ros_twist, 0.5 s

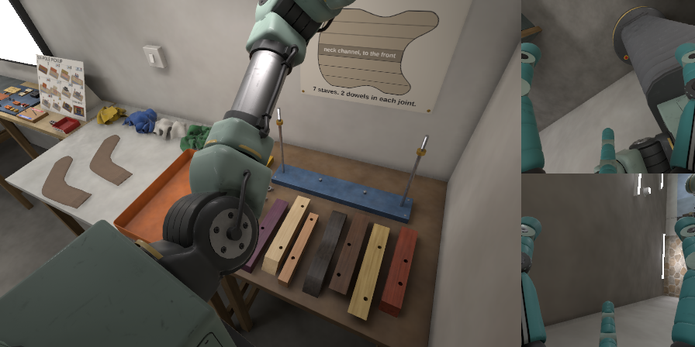R 12 -297 865, 59 65 48, -39 75 -54, 142, tips 0 -82 147, 71 41 147, -71 41 147. L 340 176 532, 0 0 -100, 0 -100 0, 142, tips 0 82 147, 71 -41 147, -71 -41 147. Base. Camera -165 -105 787, 49 -52 -70, -80 -59 -11

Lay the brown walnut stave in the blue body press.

right_twist: {linear: {x: -0.055, y: 0.049, z: -0.116}, angular: {x: -0.62, y: -0.09, z: 0.24}}
right_gripper: {position: 0.142}
right_thumb: {thumb_x: 0.000, thumb_y: 0.000, thumb_z: 0.000}
right_index: {index_x: 0.000, index_y: 0.000, index_z: 0.000}
right_middle: {middle_x: 0.000, middle_y: 0.000, middle_z: 0.000}
left_twist: {linear: {x: 0.000, y: 0.001, z: 0.000}, angular: {x: 0.00, y: 0.00, z: 0.00}}
left_gripper: {position: 0.142}
left_thumb: {thumb_x: 0.000, thumb_y: 0.000, thumb_z: 0.000}
left_index: {index_x: 0.000, index_y: 0.000, index_z: 0.000}
left_middle: {middle_x: 0.000, middle_y: 0.000, middle_z: 0.000}
cmd_vel: {linear: {x: 0.000, y: 0.000}, angular: {z: 0.000}}
